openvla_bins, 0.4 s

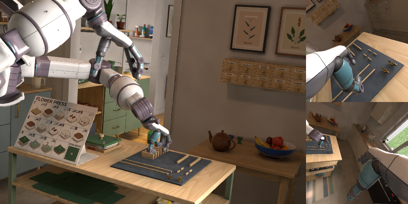R -124 -97 1310, -7 98 17, 94 1 34, 119, tips 21 -14 152, 30 130 154, 6 130 155. L 26 242 1901, -8 98 18, -68 7 -73, 29, tips 24 -24 133, 24 -93 135, 9 -55 93. Base. Camera 687, 8 -98 -18

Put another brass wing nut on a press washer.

128 128 128 128 128 128 255 128 128 128 128 128 128 128 128 128 163 164 86 131 86 121 63 128 128 128 128 128 128 128 128 128 128 128 128
